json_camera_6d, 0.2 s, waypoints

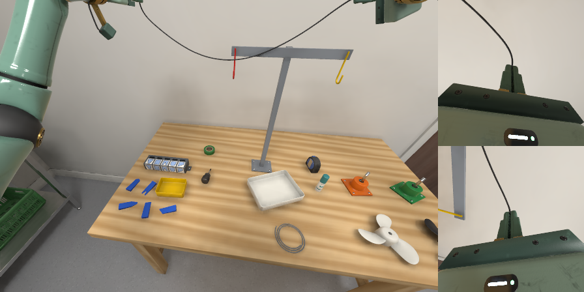R 332 -352 398, -2 -53 84, -45 -75 -49, 2. L -226 -409 468, 33 -50 80, -93 -31 19, 2. Base. Camera 1454, 0 -75 -66
{"right": {"position": [0.332, -0.352, 0.398], "rotation": [-0.895, 0.388, 0.221, -0.446, -0.751, -0.488], "gripper": 0.002}, "left": {"position": [-0.226, -0.409, 0.468], "rotation": [-0.152, 0.808, 0.570, -0.933, -0.308, 0.187], "gripper": 0.002}, "base": [0.000, 0.000, 0.000]}

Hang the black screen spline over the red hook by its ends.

{"right": {"position": [0.332, -0.344, 0.421], "rotation": [-0.894, 0.394, 0.215, -0.447, -0.748, -0.490], "gripper": 0.000}, "left": {"position": [-0.223, -0.400, 0.491], "rotation": [-0.153, 0.807, 0.570, -0.930, -0.313, 0.194], "gripper": 0.000}, "base": [0.000, 0.000, 0.000]}
